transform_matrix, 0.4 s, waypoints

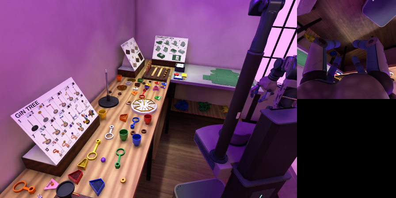R 285 -310 236, 27 0 -96, 26 96 8, 57, tips 0 -38 158, 38 0 158, 0 38 158, -38 0 158. Base. Camera -581 655 802, 84 -19 -51, -20 -98 4
matrix: -0.926 0.260 0.273 0.285 0.271 0.963 0.002 -0.310 -0.263 0.076 -0.962 0.236; gripper: 0.057; thumb: 0.000 -0.038 0.158; index: 0.038 0.000 0.158; middle: 0.000 0.038 0.158; ring: -0.038 0.000 0.158
base: 0.000 0.000 0.000

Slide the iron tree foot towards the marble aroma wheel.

matrix: -0.926 0.260 0.272 0.285 0.271 0.963 0.002 -0.310 -0.262 0.076 -0.962 0.236; thumb: 0.000 -0.039 0.158
base: 0.109 -0.004 -0.070
